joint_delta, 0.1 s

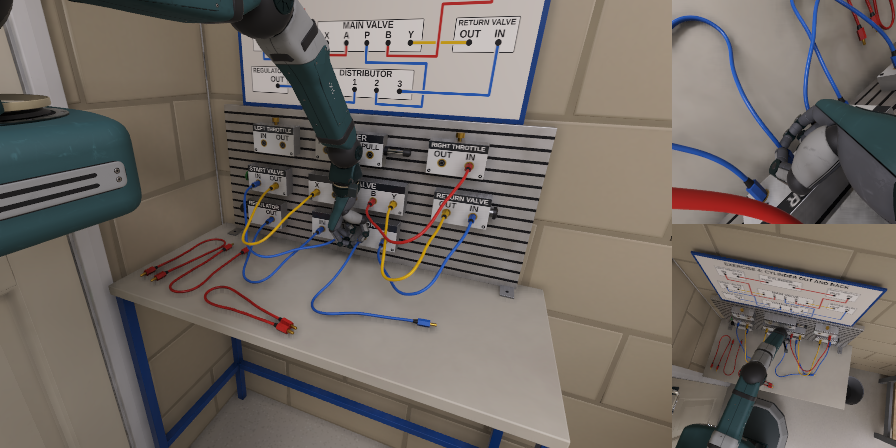R joints 4 80 61 30 -109, 682 -75 69, 29 -59 -76, -12 76 -64, 0, tips 19 38 106, 19 54 108, 7 45 63. Torso joints 787. Camera -59 -391 466, 81 43 -39, 47 -88 2

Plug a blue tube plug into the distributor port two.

R497515460519502500t502520487i503481486m500500500
